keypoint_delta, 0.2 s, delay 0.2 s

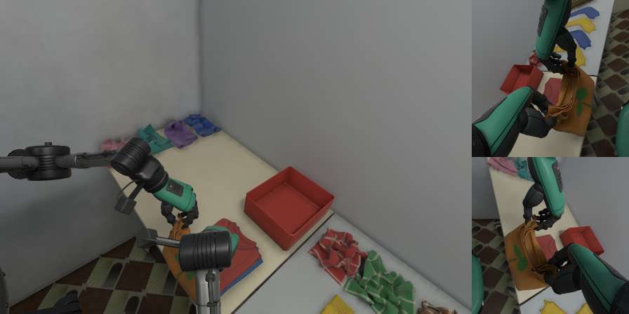R -21 513 241, -2 99 -13, 16 13 98, 3, tips 16 43 122, 21 61 125, 4 61 125, -12 58 122, -27 58 109. L -112 512 342, -14 99 0, -99 -14 -3, 3, tips 16 -42 122, 20 -59 125, 4 -60 125, -13 -55 122, -28 -57 109. Base. Camera 707, 5 63 77, 100 -8 0

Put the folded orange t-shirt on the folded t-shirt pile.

R525518521502501504501500495t501513494i500488496m500495498r500500500l500500500 L525518522505501500496500500t501487495i500511496m500505498r500500500 B500500500
